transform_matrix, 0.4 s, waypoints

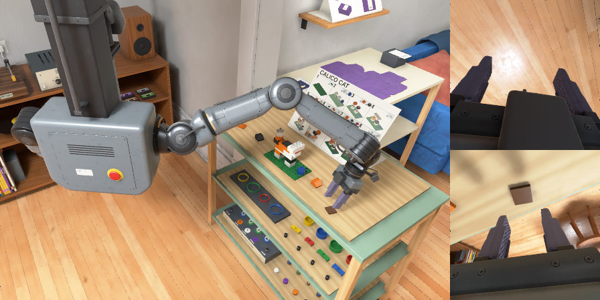R 41 -763 852, -12 32 -94, -94 -35 0, 47. L 535 176 602, 0 0 -100, 0 -100 0, 94. Base. Camera -851 -429 1755, 78 5 -62, 8 -100 2
right matrix: 0.326 -0.938 -0.118 0.041 -0.880 -0.346 0.325 -0.763 -0.346 -0.002 -0.938 0.852; gripper: 0.047
left matrix: 1.000 0.000 0.000 0.535 0.000 -1.000 0.000 0.176 0.000 0.000 -1.000 0.602; gripper: 0.094
base: 0.000 0.000 0.000

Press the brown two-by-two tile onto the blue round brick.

right matrix: 0.327 -0.938 -0.118 0.042 -0.880 -0.347 0.323 -0.762 -0.344 -0.002 -0.939 0.847
left matrix: 1.000 0.000 0.000 0.534 0.000 -1.000 0.000 0.176 0.000 0.000 -1.000 0.602
